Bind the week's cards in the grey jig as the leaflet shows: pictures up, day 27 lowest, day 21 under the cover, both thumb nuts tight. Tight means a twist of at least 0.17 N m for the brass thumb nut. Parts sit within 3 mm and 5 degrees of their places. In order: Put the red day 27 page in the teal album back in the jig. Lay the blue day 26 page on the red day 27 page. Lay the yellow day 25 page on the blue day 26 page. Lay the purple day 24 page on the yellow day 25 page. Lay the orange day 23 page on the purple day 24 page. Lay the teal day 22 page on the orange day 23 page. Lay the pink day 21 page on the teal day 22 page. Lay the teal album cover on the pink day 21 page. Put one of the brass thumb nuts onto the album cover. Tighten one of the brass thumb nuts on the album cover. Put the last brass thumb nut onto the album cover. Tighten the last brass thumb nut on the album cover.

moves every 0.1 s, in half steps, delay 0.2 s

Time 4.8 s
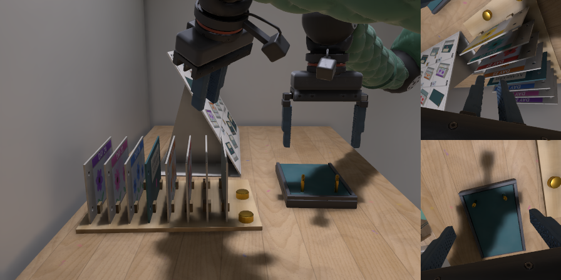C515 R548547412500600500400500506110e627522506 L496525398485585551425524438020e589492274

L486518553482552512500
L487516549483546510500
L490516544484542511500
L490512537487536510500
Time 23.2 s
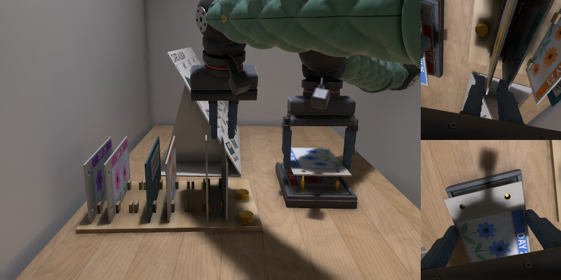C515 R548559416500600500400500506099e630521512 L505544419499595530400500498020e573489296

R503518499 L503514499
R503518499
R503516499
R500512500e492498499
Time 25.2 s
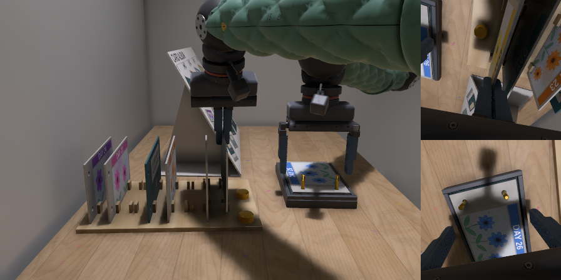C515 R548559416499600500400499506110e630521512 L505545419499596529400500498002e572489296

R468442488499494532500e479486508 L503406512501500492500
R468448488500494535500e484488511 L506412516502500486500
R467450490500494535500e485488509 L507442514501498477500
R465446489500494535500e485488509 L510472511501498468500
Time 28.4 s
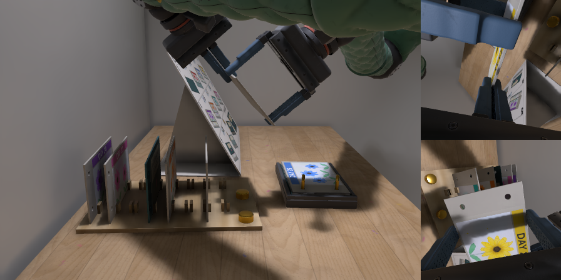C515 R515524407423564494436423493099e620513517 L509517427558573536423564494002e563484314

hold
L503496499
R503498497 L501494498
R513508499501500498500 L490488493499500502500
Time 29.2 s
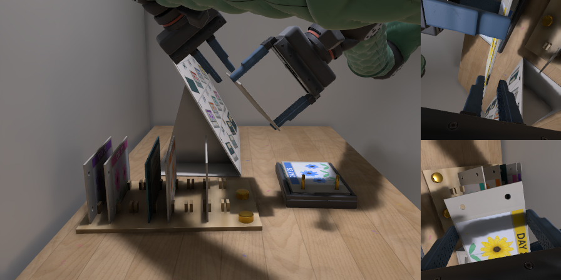C515 R518527408425566494434425494098e621513518 L505516426556575536422562494020e562483314

R542530509501504468500e496502494 L413530484502502536500e478470516
R541528511499506467500e494500493 L409532484501502538500e478472516
R541528511500506465500e493502491 L407534484501500538500e483478519
R544530510500506465500e497506488 L408532486503500538500e486484522
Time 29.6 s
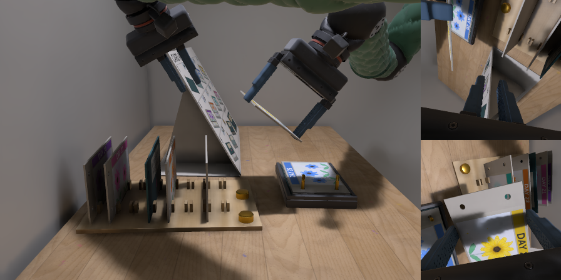C515 R526534410441580496420440496098e623514517 L487521423539585536410543496020e559478315

R544528510500506465500e497506486 L409532484503502538500e487486525
R542526509501506468500e497506486 L415530485502502536500
R544526510502506466500 L420526487503500534500
R544526510500506465500 L433528488503500529500
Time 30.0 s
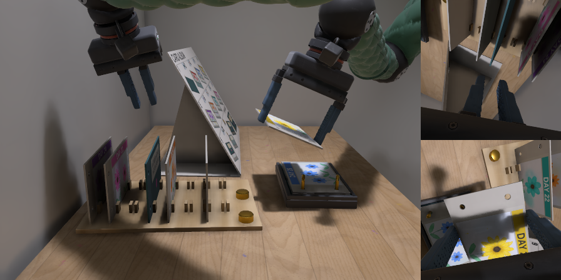C515 R535541412463593498407463500098e624515516 L467529420516591538402518498020e556474317

R542524509501506468500 L449530491500500524500
R538526508500504470500 L469530495500500515500
R532526507500504474500 L488526497
R524532504501504483500e500504491 L498514499
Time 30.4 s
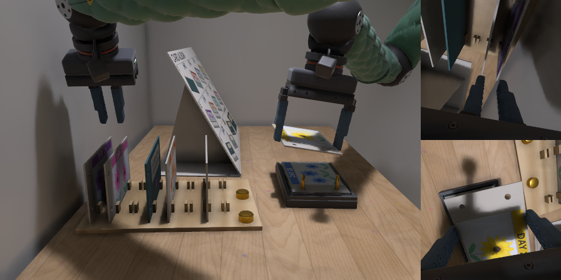C515 R544547415487599500401487504098e625518514 L453536418499592538400499498020e555474319

R518538503500502489500 L503502499
R510532502501500494500
R504524500
R501510498500500500500
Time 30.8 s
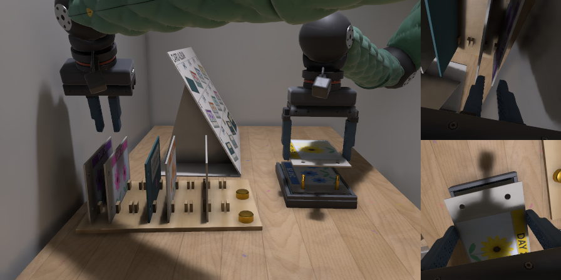C515 R548555416500600500400500506098e627519513 L452539418498592539400498498020e556475321

R503502499
R503498499
hold
hold
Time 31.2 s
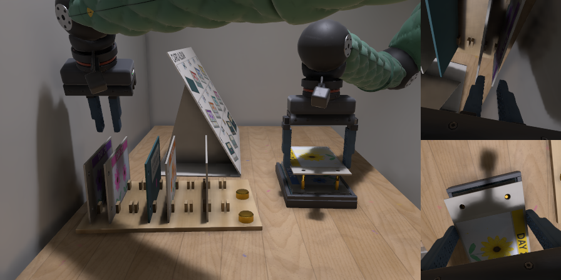C515 R548558416500600500400500506098e629520512 L452539418498592539400498498020e556475321

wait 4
R502500501 L496510498501500503500
R504502502 L490524498
R504506502 L494532498
R502508501 L500534500
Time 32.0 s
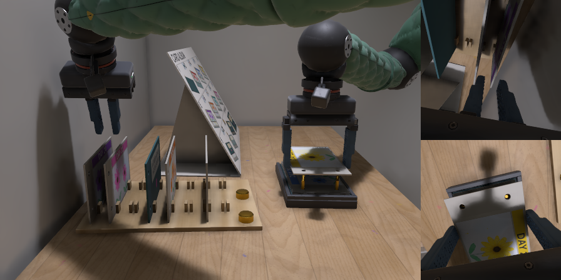C515 R548558416500600500400500506098e629520512 L452541418497592539400497498020e556476321

R503512499 L503534499
R503514499 L503526499
R503516499 L503512497
R501518498 L503500499
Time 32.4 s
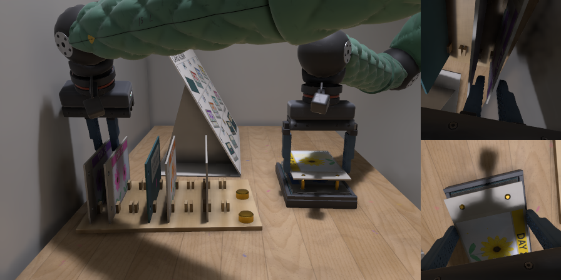C515 R549561416500600500400500506098e630520512 L451549418497592539400497498020e557478325

R502516496
R503512499
R502506501
hold
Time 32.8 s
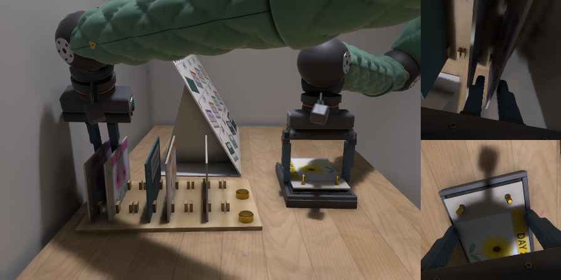C515 R549565416500600500400500506098e631521512 L451550418497592539400497498020e557478326

R500502500500500500511 L503496499500500500480
hold
hold
hold
R503496499
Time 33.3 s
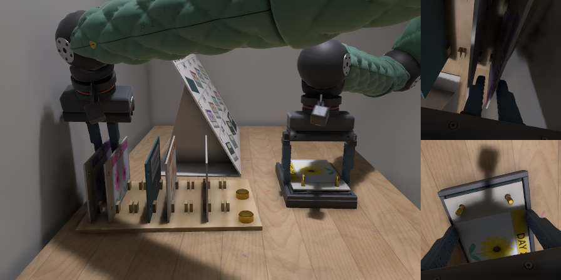C515 R549565416500600499400500506107e631521512 L451550418497592539400497498009e557478326

hold
R503488499 L503488499
R501472498e485492500 L503474499
R499452497499500502500e479488504 L503456499
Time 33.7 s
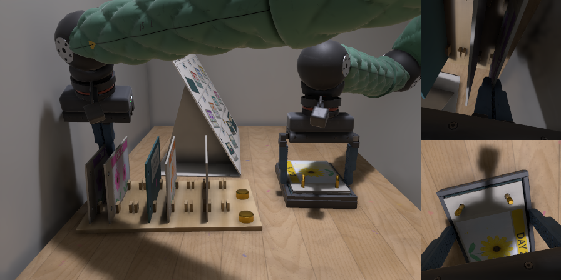C515 R549566416500600500400500506109e631521512 L451550418497592539400497498002e557478326

R497434497499500506500e477488503 L503442499
R489428495500498515500e477490503 L502426501
R476430490500496524500e474486504 L502410505e478464499
R468434488500494530500e475486507 L515402511500500496500
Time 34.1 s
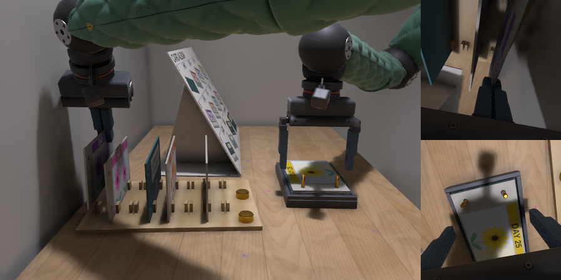C515 R548557416498600499400498506109e629519513 L451542418496592539400497498002e556476323

R466442488500494535500e479486508 L536406511501498487500
R466450488500496535500e483488508 L564432514501498477500
R466450488500496535500e484488506 L586464513502498470500
R466448488500494535500e484488506 L602488511502498464500
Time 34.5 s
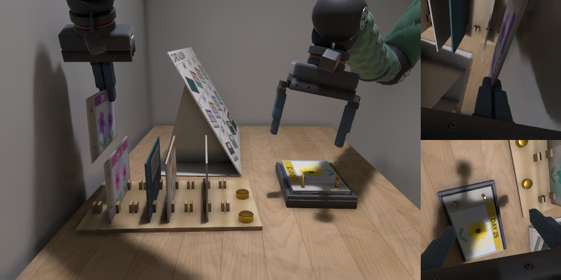C515 R541543414476597499403476502109e625517516 L454523420500592539400501497002e553470318

R468450488500494535500e486490507 L603496510503498462500
R469448486500494535500e486490507 L602496511503498462500
R469448486500494535500e487490505 L602496511502498464500
R468448488500494535500e487490505 L604496512502498464500
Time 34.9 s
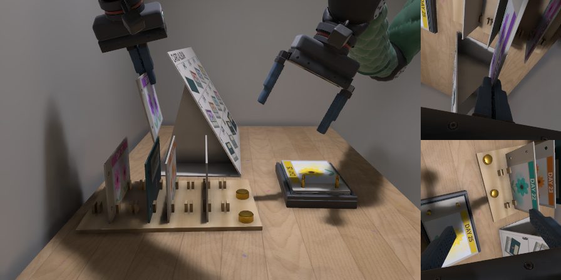C515 R534532412452588497412452499109e623514518 L474519423521589541403525495002e556474314

R472452488499496532500e489492504 L598494510502498464500
R472460490501496529500e489492500 L588494508503498468500
R467474490500496524500e488494497 L573494508503498473500
R466490492500498515500e487496494 L559498506501498477500
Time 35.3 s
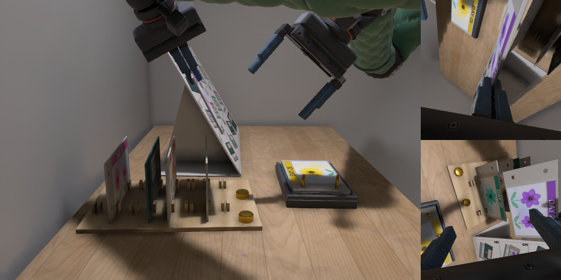C515 R527522409432573495427432496109e621513519 L495518426542580542413549494002e561481312

R472506494500498509500e488498493 L542496503501498483500
R480508496e490498493 L528496501502500490500
L513498501
hold
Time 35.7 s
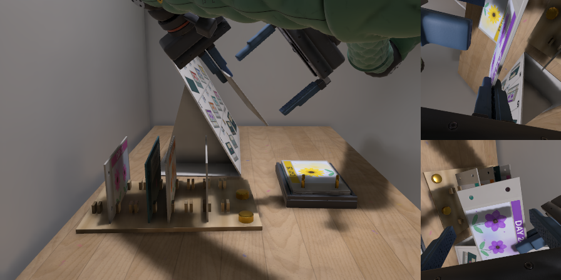C515 R519520408423564494436423494109e620512519 L508517427554572544422562493002e565486311

L503496499
hold
hold
R494506498500502500500
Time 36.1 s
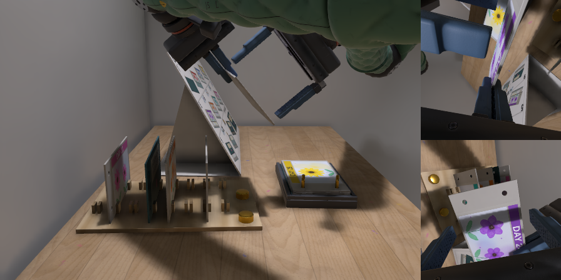C515 R518520407423564493437423494109e620512519 L509517427555571545423564494002e566487311

R486512496
R486514496
R488510497501500498500
R494504498
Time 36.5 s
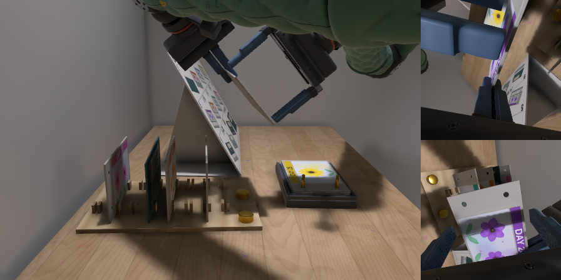C515 R516522407423564494437423494109e619512518 L509517427555571545423564494002e566487311

hold
hold
R503496499500500500475
hold
hold
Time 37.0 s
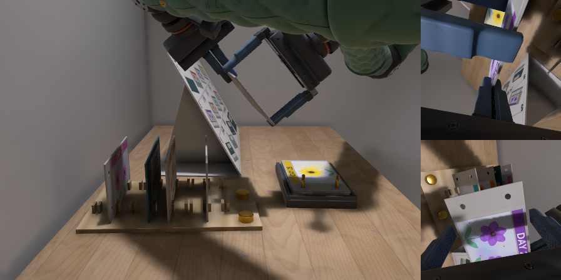C515 R515524407424564494436424494109e619513517 L509517427555571545423564494002e566487311

hold
L503498499500500500518
hold
hold
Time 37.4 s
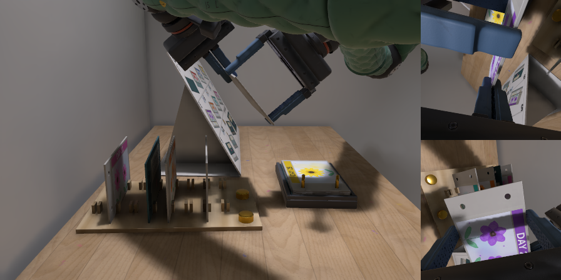C515 R515524407424565494436424494098e619513517 L509517427555571545423564494002e566487311

hold
R509504500 L498492495
R517516501e506500502 L490484489499500502500
R527524503501502494500e507502503 L478486486499500508500
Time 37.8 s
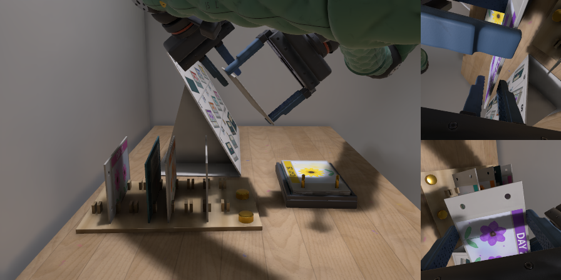C515 R515524407424565494436424494098e619513517 L509517427555571545423564494020e566487311

R534528506501502483500e504502500 L470500485497502518500
R540532509500504474500e502504496 L465516485495502526500
R540530509500504470500e499502493 L462526486495504531500
R542530509501504468500e498504490 L460532487496504533500
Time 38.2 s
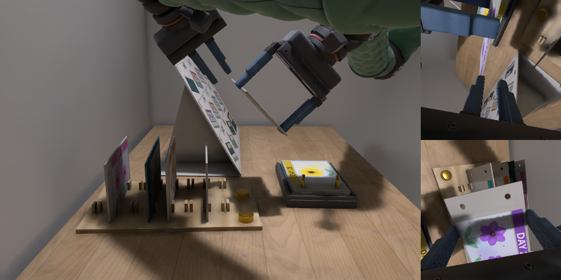C515 R521530408429571495430429495098e621513518 L503517424549576543418556494020e564484309

R541530511500506465500e496504489 L457534488496504535500
R543530512500506465500e496504489 L460534487496504535500
R542526509501506468500e497504488 L460530487496504535500
R544528510500506465500e497506486 L460530487496502535500
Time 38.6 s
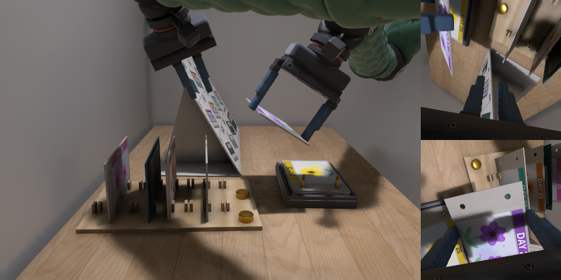C515 R529537411449586497414449498098e623514517 L494524422530587539406534495020e563482307

R544526510500506465500 L463528490495502533500
R542526509501504468500 L469528491495502526500
R542526509501504468500 L473528493497502523500
R541526511501506468500 L483532493499502517500
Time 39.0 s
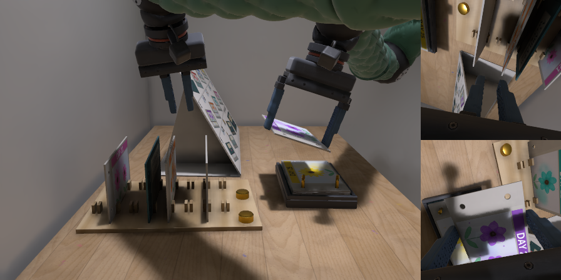C515 R538543413472596499404472502098e624516516 L485531420509593535401510497020e564482304

R537526510499506471500 L493530497500502511500
R530528506499504478500e500504491 L497520497
R520536504500502485500 L500506500
R512536503501500492500
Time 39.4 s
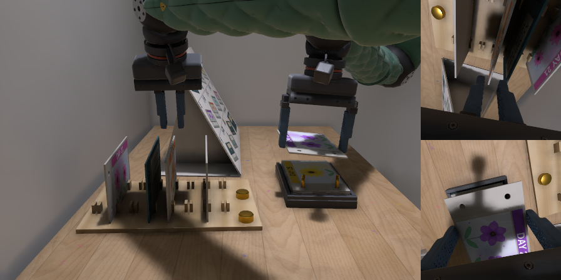C515 R546550415494600499400494505098e626518513 L481539418499594534400500498020e565483304

R506530501502500496500
R503518499
R503506499500500500500
hold
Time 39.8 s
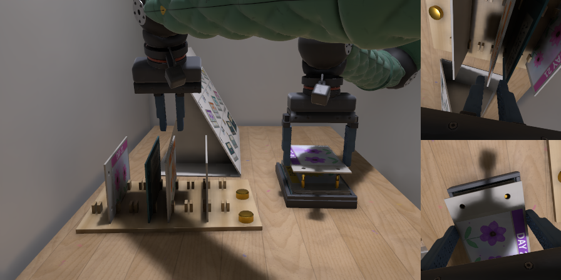C515 R548557416500600500400500506098e628519512 L481539418499594534400500498020e565484304

hold
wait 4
R504498502 L502512501
R503500503 L502526501
R503504503 L504536500
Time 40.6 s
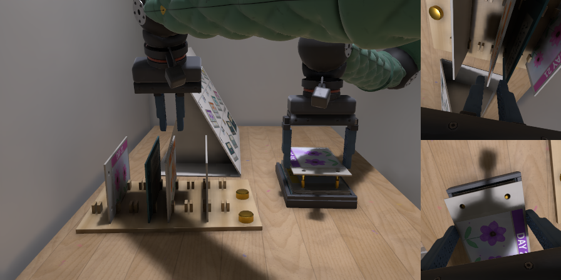C515 R548558416500600500400500506098e628520512 L481539418499594534400500498020e565484304

R502506501 L503534499
R502510501 L502532501
R503514499 L502524501
R503516499 L503514499
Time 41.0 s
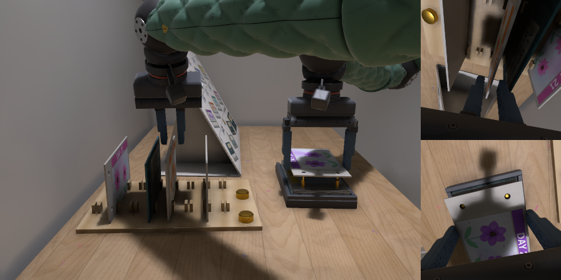C515 R548559416500600500400500506098e629520513 L481547418499594534400500498020e567486306

R503514499 L503502499
R503512499
R503510499
R502506501
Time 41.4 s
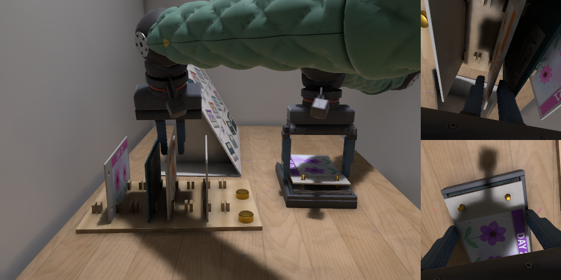C515 R548563416500600500400500506098e630520512 L481551419499594534400500498020e567487307

hold
hold
R501498498500500500511 L503496499500500500480
hold
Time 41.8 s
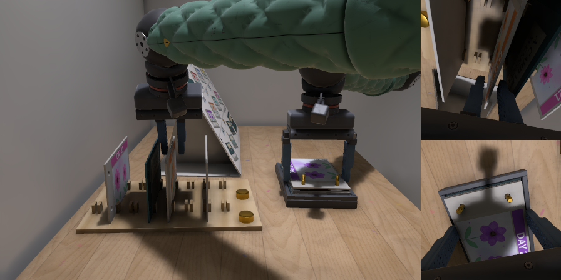C515 R549565416500600500400500506098e631521512 L481551419499594534400500498020e567488307

hold
hold
R502490501 L502490501
R502474501e485492500 L502476501
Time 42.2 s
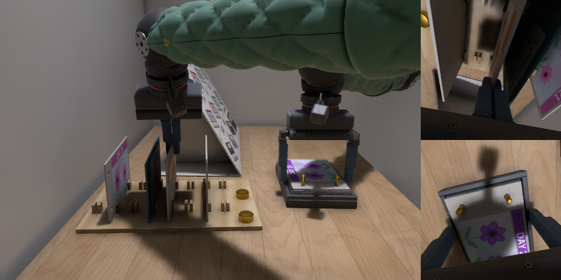C515 R548565416500600500400500506109e630521512 L481550419499594534400500498002e567487306

R501452498499500502500e480490502 L503458499
R495434496499500506500e475488502 L503444499
R485428494500498515500 L501428503
R474430491500496526500 L501412507
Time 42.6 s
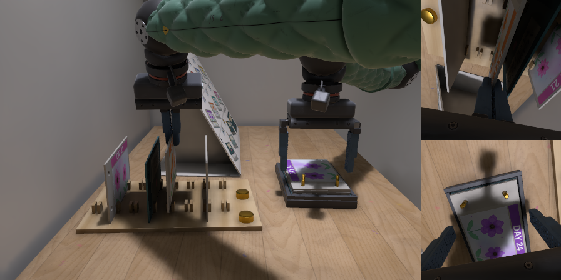C515 R548558416499600499400499506109e629520513 L481545419499594534400500498002e567486305

R470440489501494533500 L507406509500500496500e473464508
R468446488500494535500 L519404512500500489500
R467450490501494533500 L531428514500498480500
R468450488501494533500e481486509 L543460512502498470500
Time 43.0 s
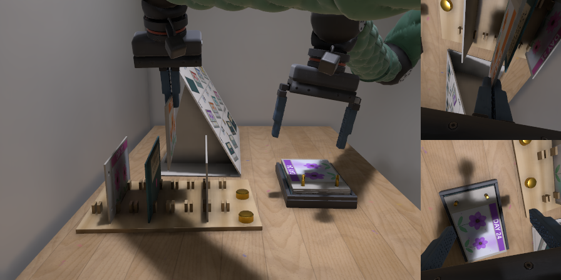C515 R542544414479598499402479503109e626517515 L482526420501594534400502498002e563480304

R466448488500494535500e483486510 L549484513502498464500
R466450488500496535500e485488509 L550494511502498464500
R469448486499496537500e486490507 L552496511502496464500
R469448486500494535500 L551494509502496466500
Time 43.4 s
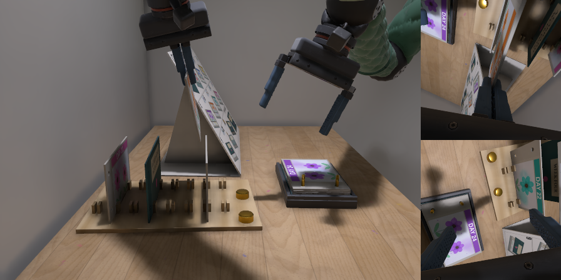C515 R534533412455589498411455499109e623514517 L491519423521591536403524496002e561478306

R471450487501494533500 L549492508504498467500
R474452489500494530500 L544492508502498470500
R472462490499496528500e489492504 L540494509501498472500
R467476490499496523500e487492501 L534494508501498477500
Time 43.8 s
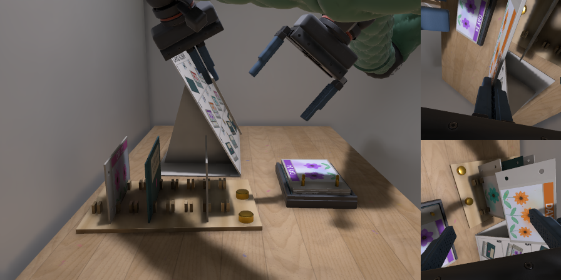C515 R527523409434575496425434495109e621513519 L501518425542582538412548494002e562482310

R466490492499498517500e488494497 L526496505502498481500
R472504494500498509500 L521496502502498486500
R482508497 L515496500500500489500
R494504498 L509496500500500496500
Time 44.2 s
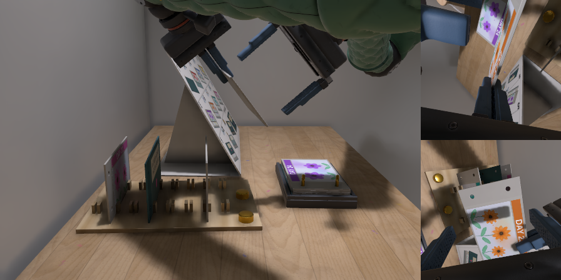C515 R520519408424564494436423494109e620512520 L508518427554574540421561494002e564485312

R501498498
hold
hold
hold
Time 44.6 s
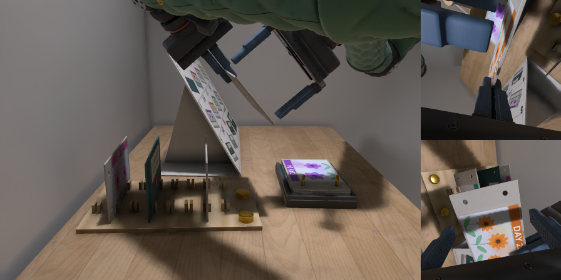C515 R518520407423564493436423494109e619511519 L509517427557572540423564493002e565486313

R494504498
R486512496
R486512496
R488510497500502500500
R494504498
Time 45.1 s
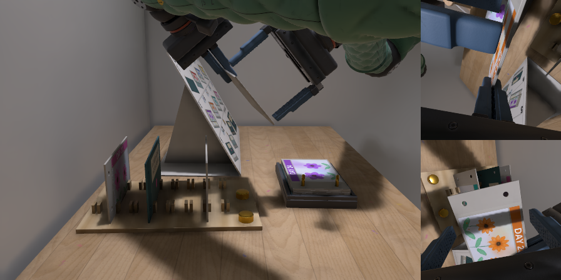C515 R517522407423564493436423494109e619512518 L509517427557572540423564493002e565486313

hold
R503496499500500500475
hold
hold
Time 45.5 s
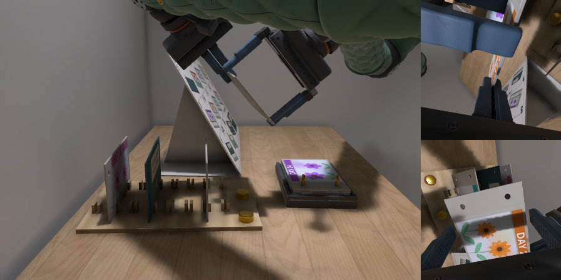C515 R515523407423564494436423494109e619512517 L509517427557572540423564493002e565486313

hold
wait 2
L503496499500500500518
hold
hold
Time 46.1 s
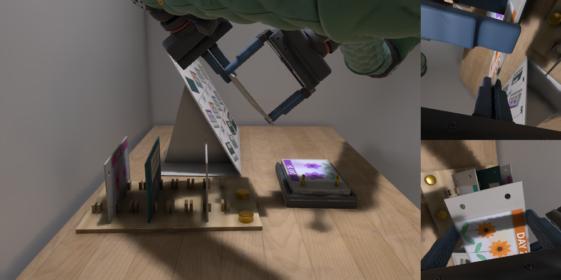C515 R515523407424564494436423494099e619512517 L509517427557572540423564493002e565486313

hold
R505500498 L501496498
R513510499501500498500 L494490493501500503500
R522520501502500496500e505500504 L486484487499500506500
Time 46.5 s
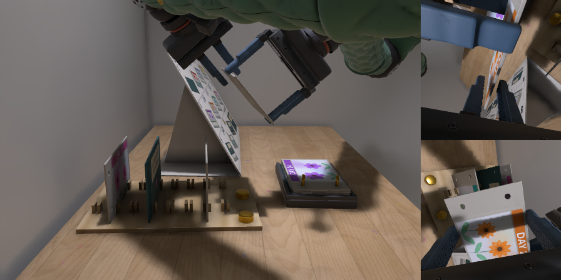C515 R515523407424564494436423494099e619512517 L509517427557572540423564493020e565486313

R531526505500502489500e504500506 L483492484499502513500
R536530507500502480500 L485508485498502521500
R539532510501504472500 L487524486496502529500
R541530511501506468500 L486530487496504533500
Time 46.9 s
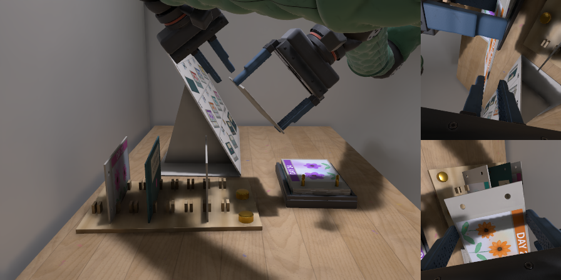C515 R520529408427569495432427495099e621513518 L506516425552576539419559494020e564484312

R542528509500506465500e495502491 L486532487496504533500
R544530510500506465500e492500492 L486534487496504535500
R541528511502504466500 L486532487496504535500
R544528510502504466500 L487530490498504534500
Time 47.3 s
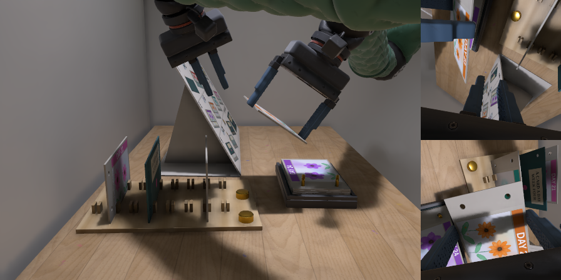C515 R528536410446584497416446498099e622514518 L502523422533588535407537494020e565484306

R542526509499506467500 L488530488497502532500
R542526509499506467500 L490528489496502529500
R542526509502506466500e497506488 L491526492498502525500
R541526511501506468500e497504488 L492530492498502521500
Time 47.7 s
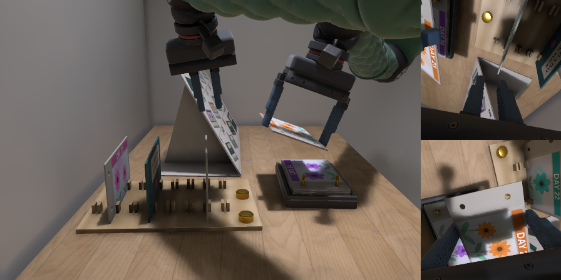C515 R537543413469595498405469501099e623515516 L499531420511594532401513496020e567485301

R537526510500504470500 L495530496499502513500
R534528508500502474500 L498526499
R524532506501502483500 L503514499
R515536505500502489500 L504504500
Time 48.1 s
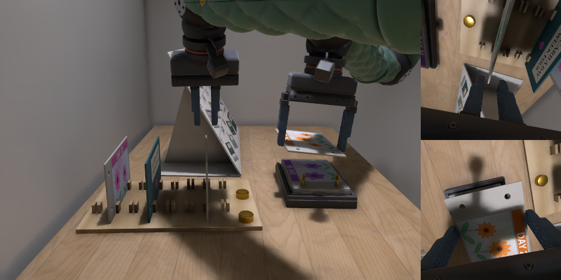C515 R546549415492600499400492504099e625517514 L497538419500595531400501498020e569486298

R511532500501502494500 L503498499
R504524500
R503512499
hold
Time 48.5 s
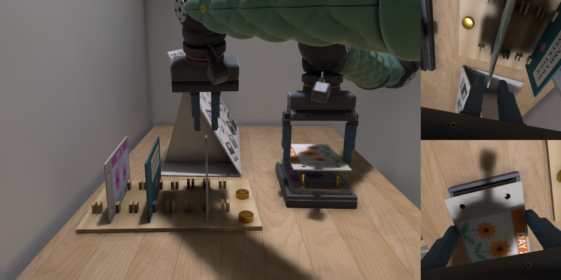C515 R548557416500600500400500506099e627519512 L497539419500595531400501498020e570487298

hold
R503500503 L502512501e496500509
R502502505 L502526501501500503500
R503504503 L503532499
